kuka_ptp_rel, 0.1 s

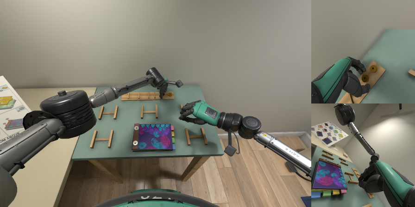R joints -5 56 -22 116 -57 24 98, 400 -113 110, 34 54 -77, 40 66 64, 0, tips 15 41 124, 22 51 125, 4 50 125, -13 51 122, -27 53 109. L joints 65 2 -81 46 41 -46 40, 625 -41 20, 0 1 -100, -96 28 0, 38, tips 15 -20 124, 24 -74 125, 6 -73 125, -10 -40 66, -22 -39 60. Torso joints 333. Base. Head 0 48. Camera 98 0 565, 64 0 -77, 0 -100 0

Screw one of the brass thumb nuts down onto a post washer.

L: PTP_REL {A1 -0.10, A2 0.31, A3 -0.03, A4 0.50, A5 -0.16, A6 -0.09, A7 0.22}
L: GRIP(31.3)
L: SET_thumb({thumb_x 0.0, thumb_y -3.0, thumb_z 0.0})
L: SET_index({index_x 0.0, index_y 2.0, index_z 0.0})
L: SET_middle({middle_x 0.0, middle_y 3.0, middle_z 0.0})
